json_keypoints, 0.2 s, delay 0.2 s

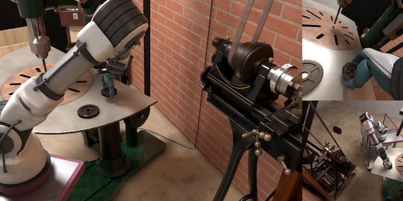R 752 -190 878, 2 1 -100, 77 64 2, 60, tips 14 9 124, 21 85 125, 4 85 125, -12 79 122. Camera -241 -648 1568, 80 22 -56, 27 -96 0
{"arm": {"points": [749.7, -190.4, 997.5, 720.9, -215.5, 876.9, 782.4, -163.9, 878.2], "thumb": [14.4, 9.3, 124.4], "index": [21.4, 84.7, 125.4], "middle": [4.2, 84.5, 125.5], "ring": [-12.3, 78.7, 121.7]}}

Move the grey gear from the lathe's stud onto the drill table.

{"arm": {"points": [748.4, -189.9, 981.5, 725.5, -209.7, 860.8, 775.6, -167.6, 862.1], "thumb": [16.0, 41.0, 118.6], "index": [20.3, 64.5, 122.7], "middle": [5.2, 71.6, 123.5], "ring": [-12.4, 79.3, 121.6]}}
